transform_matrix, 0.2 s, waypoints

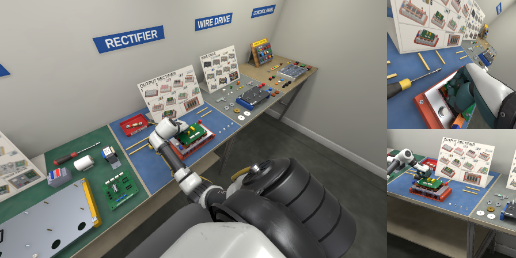R 498 -320 80, 4 -7 -100, 48 -87 8, 0, tips 17 35 106, 19 55 108, 6 43 69, -10 42 61, -22 40 55. Base. Head -40 48. Camera 51 -54 699, 51 -43 -74, -64 -77 0
matrix: 0.876 0.481 0.039 0.498 0.483 -0.873 -0.067 -0.320 0.002 0.078 -0.997 0.080; gripper: 0.000; thumb: 0.017 0.035 0.106; index: 0.019 0.055 0.108; middle: 0.006 0.043 0.069; ring: -0.010 0.042 0.061; little: -0.022 0.040 0.055
base: 0.000 0.000 0.000
head: -0.696 0.835

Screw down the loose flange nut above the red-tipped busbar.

matrix: 0.910 0.412 0.035 0.500 0.414 -0.907 -0.080 -0.319 -0.001 0.088 -0.996 0.081; thumb: 0.020 0.039 0.105; index: 0.020 0.052 0.106; middle: 0.006 0.044 0.069; ring: -0.010 0.041 0.062; little: -0.021 0.040 0.056
